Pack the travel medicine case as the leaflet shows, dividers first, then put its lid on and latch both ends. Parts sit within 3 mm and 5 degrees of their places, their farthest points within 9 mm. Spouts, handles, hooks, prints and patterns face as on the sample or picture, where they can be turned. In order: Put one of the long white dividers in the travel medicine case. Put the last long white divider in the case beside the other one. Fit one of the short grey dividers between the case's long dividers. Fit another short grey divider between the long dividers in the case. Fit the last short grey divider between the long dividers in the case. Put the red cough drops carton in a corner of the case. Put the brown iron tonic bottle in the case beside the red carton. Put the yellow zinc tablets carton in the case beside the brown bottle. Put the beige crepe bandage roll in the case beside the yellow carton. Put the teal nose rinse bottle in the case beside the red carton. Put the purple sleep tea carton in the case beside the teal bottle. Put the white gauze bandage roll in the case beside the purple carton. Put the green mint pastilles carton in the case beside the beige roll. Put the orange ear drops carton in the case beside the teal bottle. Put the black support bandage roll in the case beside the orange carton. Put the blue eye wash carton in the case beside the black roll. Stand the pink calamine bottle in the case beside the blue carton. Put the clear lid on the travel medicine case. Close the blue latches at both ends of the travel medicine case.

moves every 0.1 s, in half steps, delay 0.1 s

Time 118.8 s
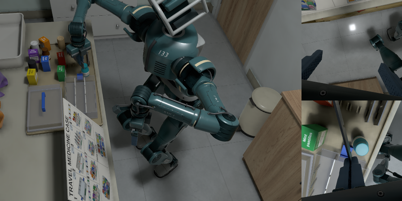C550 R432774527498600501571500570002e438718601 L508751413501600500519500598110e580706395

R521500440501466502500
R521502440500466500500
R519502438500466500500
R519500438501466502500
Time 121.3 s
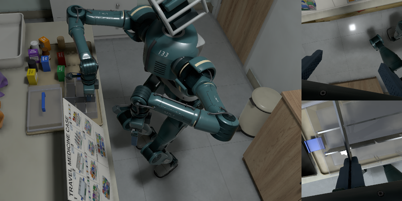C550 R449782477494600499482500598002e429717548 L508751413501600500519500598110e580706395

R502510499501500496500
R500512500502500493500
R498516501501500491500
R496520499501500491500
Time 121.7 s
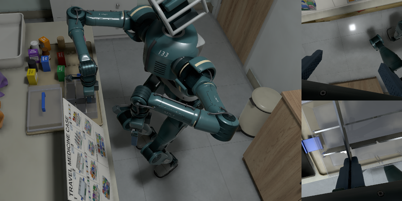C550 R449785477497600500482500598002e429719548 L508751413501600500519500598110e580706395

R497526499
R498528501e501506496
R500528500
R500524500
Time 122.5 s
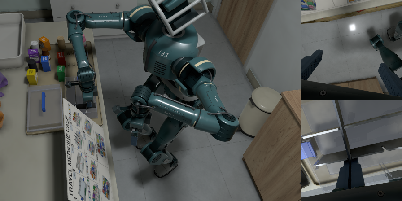C550 R448794477500600500482500598002e428723547 L508751413501600500519500598110e580706395

hold
hold
R500500500499500498512
hold
hold
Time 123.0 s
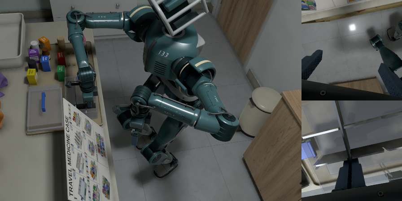C550 R448794477500600500482500598008e428723547 L508751413501600500519500598110e580706395

hold
R500492500
R500476500
R500452500
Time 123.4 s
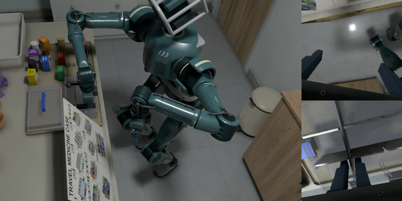C550 R448794477501600499482501598014e428723547 L508751413501600500519500598110e580706395

R501426502
R499420515502508499500
R494436538502520499500
R492462556500530500500
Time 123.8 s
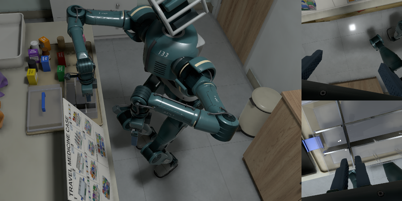C550 R448780478500600500485500599014e428717550 L508751413501600500519500598110e580706395

R491486565500534500500
R489500567500536500500
R489506565502536499500
R491506565502536499500e505498564
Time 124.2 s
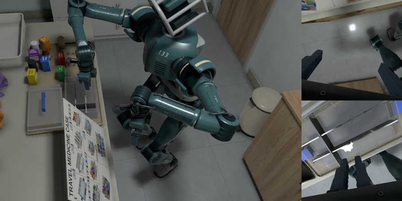C550 R446775491500600499509501600014e428715564 L508751413501600500519500598110e580706395

R491506565500536500500e509498569
R489504565501536502500
R489504565502534499500
R491504565502534499500
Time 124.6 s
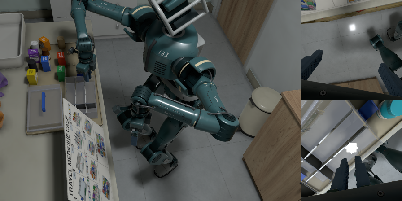C550 R444776506500600499536501593014e430715579 L508751413501600500519500598110e580706395

R491506567500536500500
R489506567500536500500
R489504565500534500500
R489504565501534502500
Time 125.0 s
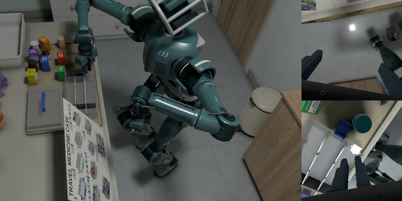C550 R442778520500600499560501580014e434718595 L508751413501600500519500598110e580706395

R491504567503536501500
R491504565502536499500
R489506565500536500500
R489506565500536500500
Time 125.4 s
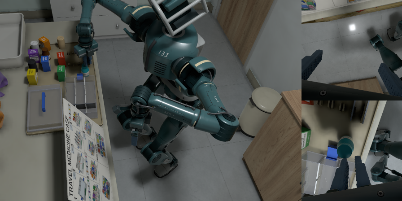C550 R440778535500600499579501561014e443722610 L508751413501600500519500598110e580706395

R491504565500534500500
R491504565502534499500
R490504563502534499500
R491504554501528502500
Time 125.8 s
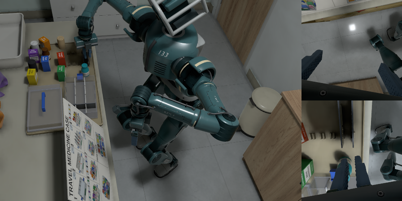C550 R437780549500600499592501538014e455727622 L508751413501600500519500598110e580706395

R494504538501520502500
R496502520502512499500
hold
R501500502500500500500
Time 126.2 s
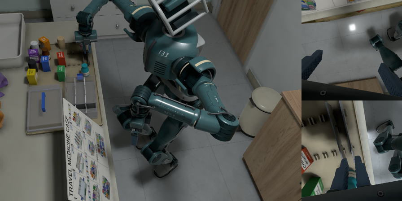C550 R436780558499600499597501522014e463730628 L508751413501600500519500598110e580706395

R500500500
hold
R499508498
R500526500
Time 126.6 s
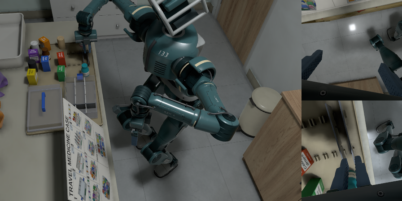C550 R436780558499600499597501522014e463730628 L508751413501600500519500598110e580706395

R500542500
R500556500
R500554500
R500544500
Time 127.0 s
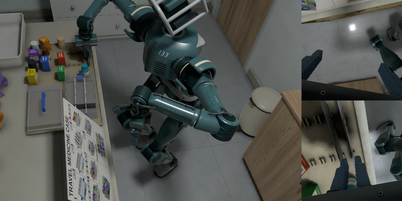C550 R436789558499600500597501522014e462730628 L508751413501600500519500598110e580706395

R500528500
R500512500
hold
hold
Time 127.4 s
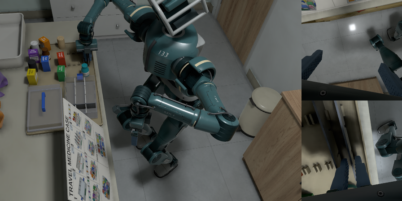C550 R436795558499600500597501522014e462730628 L508751413501600500519500598110e580706395

R500500500500500500486
hold
hold
hold
R499494498
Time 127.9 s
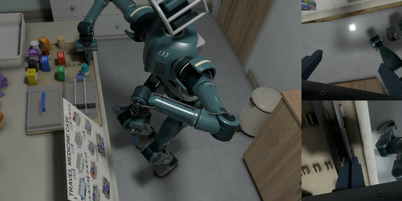C550 R436795558500600500597500522002e462730628 L508751413501600500519500598110e580706395

R500482500
R500462500
R500442500
R500430500e504504501
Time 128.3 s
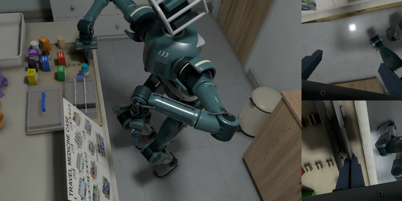C550 R436791558500600499597501522002e462730628 L508751413501600500519500598110e580706395

R500428500e499504498
R500438500e494502496
R500458500
R500476500
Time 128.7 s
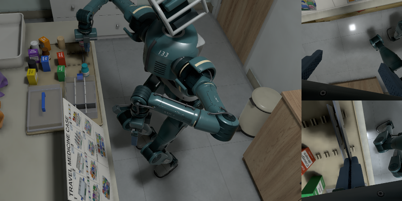C550 R436776558499600499597501522002e462730628 L508751413501600500519500598110e580706395

hold
hold
hold
hold
R501500491500494500500
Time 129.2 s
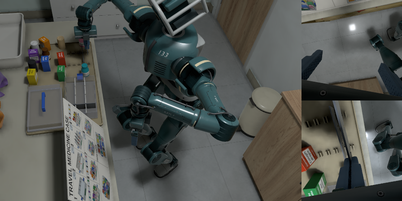C550 R436773558499600499597501522002e462730628 L508751413501600500519500598110e580706395

R503500478500486500500
R504500463502476499500
R506502451502468499500
R509502446501464502500
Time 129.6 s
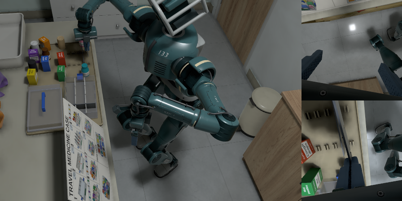C550 R436773553500600500595500532002e457728625 L508751413501600500519500598110e580706395

R510502444501462502500
R508500444500462500500
R508500442500462500500
R508500444500464500500e460474446
